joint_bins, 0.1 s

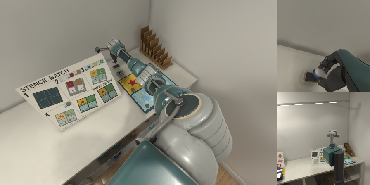R joints 45 32 -15 50 15 -60 31, 690 -456 75, 0 -1 -100, 81 -58 1, 15, tips 15 28 124, 25 59 126, 5 58 125, -10 43 56, -22 42 51. Torso joints 764. Base. Head -49 57. Camera 100 -58 672, 36 -41 -84, -76 -66 0

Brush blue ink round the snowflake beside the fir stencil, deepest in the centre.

128 128 128 128 128 128 128 0 128 128 128 128 128 128 128 128 128 128 128 128 128 128 128 128 128 128 128 128 128
